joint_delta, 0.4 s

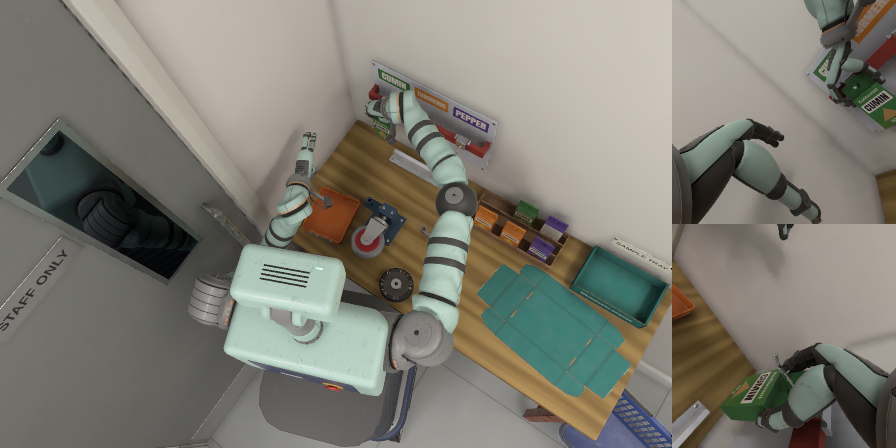R joints 93 27 -82 50 -88 56 130, 643 -8 1087, 20 -10 -98, 38 93 -2, 51, tips 12 5 105, 18 68 105, 3 68 105. L joints 22 9 -21 131 2 -96 59, 490 150 1123, 64 9 -76, -76 -11 -65, 81, tips 13 10 103, 18 -89 104, 3 -90 105. Torso joints 336. Base. Camera -110 -254 2406, 30 21 -93, 23 -96 -15

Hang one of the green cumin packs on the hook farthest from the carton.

R500499500498500500500503t500499500i500502500m500502500 L500500500499500500500500i500500500m500500500 B500500500
